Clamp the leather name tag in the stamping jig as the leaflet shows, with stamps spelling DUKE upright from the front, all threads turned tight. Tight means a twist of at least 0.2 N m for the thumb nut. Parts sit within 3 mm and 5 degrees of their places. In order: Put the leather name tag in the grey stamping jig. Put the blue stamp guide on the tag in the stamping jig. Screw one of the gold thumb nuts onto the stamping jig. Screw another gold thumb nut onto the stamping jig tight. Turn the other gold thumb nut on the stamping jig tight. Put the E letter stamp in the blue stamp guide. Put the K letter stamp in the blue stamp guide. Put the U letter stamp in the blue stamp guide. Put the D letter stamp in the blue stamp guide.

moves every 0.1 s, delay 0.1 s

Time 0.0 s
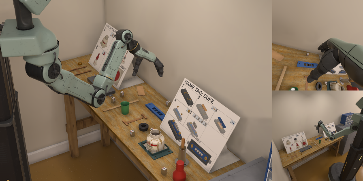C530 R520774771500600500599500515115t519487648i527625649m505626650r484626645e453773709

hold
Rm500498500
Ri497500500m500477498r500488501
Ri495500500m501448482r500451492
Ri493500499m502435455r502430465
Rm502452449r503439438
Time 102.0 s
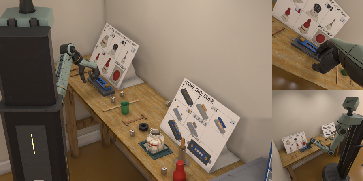C530 R434811814500600500587500549034t520530648i531582650m508582650r486548580e396801724

B447500500
B449500500
B455500500
B464500500
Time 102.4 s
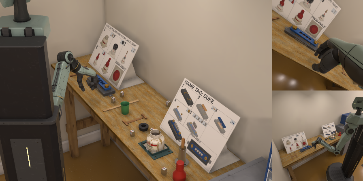C530 R435811790500600500587500549034t520530648i531582650m508582650r486548580e396801701

B475500500
B487500500
hold
hold
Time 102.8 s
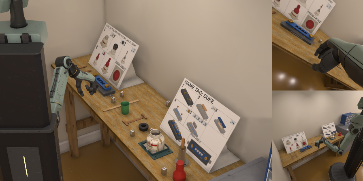C530 R435811778500600500587500549034t520530648i531582650m508582650r486548580e396801689

hold
hold
Rm500501500
R501500502500498500500t500499500i500501500
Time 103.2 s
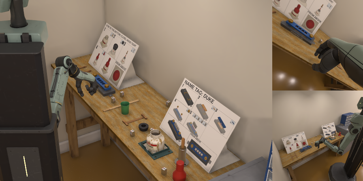C530 R435811778500600500587500549034t520530648i531582650m508582650r486548580e396801689

R503500505500495500500
R505498507500491500500
R506497509500487500500
R508497512500484500500
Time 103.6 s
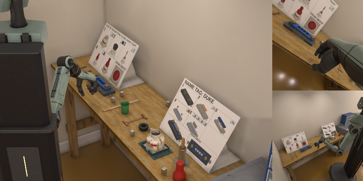C530 R436811780500600500583500556035t520529648i531583650m508583650r486548580e397800690

R509498514501483500500
R510498514501482500500
R510498514501482500500
R509498514501483500500
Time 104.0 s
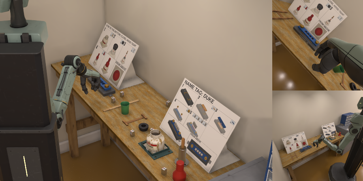C530 R440810786500600500565500576035t519529648i531583650m508583650r486548580e401800692

R509498514500482500500
R509498514500482500500
R509499514501483500500
R509499514501483500500
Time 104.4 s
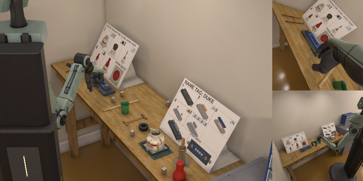C530 R444809793500600499542501591035t519529648i531583650m508583650r486548580e406797697

R509499514501482500500
R510499514501482500500
R510500514500483500500
R509500514500483500500
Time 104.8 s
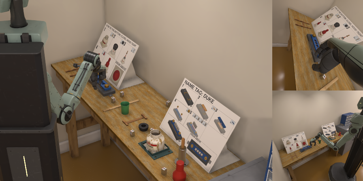C530 R448809799500600500515500599035t519529648i531583650m508583650r486548580e412794703

R509499513501482500500
R509499514501482501500
R510500514500483501500
R509500514500483500500
